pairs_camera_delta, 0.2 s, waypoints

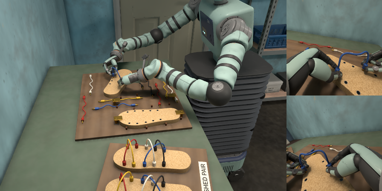R -152 -107 1202, 33 84 -44, -93 21 -30, 1, tips 13 29 104, 14 48 105, 6 37 54. L -104 -62 1138, -47 17 86, 80 -33 50, 1, tips 13 -30 104, 14 -48 105, 5 -38 53. Base. Camera 632, 0 -83 -56

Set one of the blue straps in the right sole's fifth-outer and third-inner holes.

R: position x=+0 y=+1 z=+1 rotation rx=+0.1 ry=+0.0 rz=+0.0 grip=-1 thumb thumb_x=+1 thumb_y=+12 thumb_z=-4 index index_x=+2 index_y=-11 index_z=-4 middle middle_x=+0 middle_y=+0 middle_z=+1 | L: position x=+0 y=+0 z=+0 grip=-1 thumb thumb_x=+2 thumb_y=-11 thumb_z=-4 index index_x=+2 index_y=+12 index_z=-5 middle middle_x=+0 middle_y=+1 middle_z=+1 | base forward=+0 left=+0 turn_left=+0.0
